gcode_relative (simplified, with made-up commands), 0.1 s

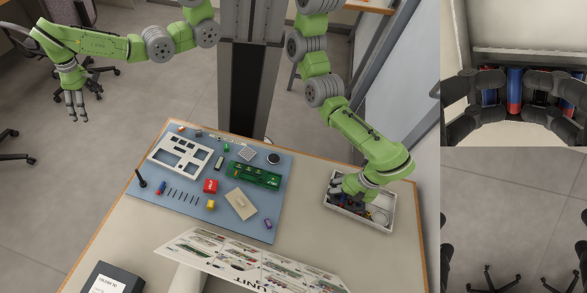R 336 -521 947, 0 0 -100, 99 11 0, 126, tips 18 -74 147, 18 74 147, -18 74 147, -18 -74 147. L 487 377 815, -4 -9 -99, 30 95 -10, 14, tips 18 15 131, 18 -15 130, -18 -14 130, -18 15 130. Base. Camera 908 64 1579, -59 -11 -80, -18 98 0

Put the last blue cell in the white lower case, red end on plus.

T2 G91 G1 X-0.3 Y-1.3 Z5.0 A0.0 B0.0 C0.0 S14.5
T2 M100 (middle) 0.0 -0.1 1.0
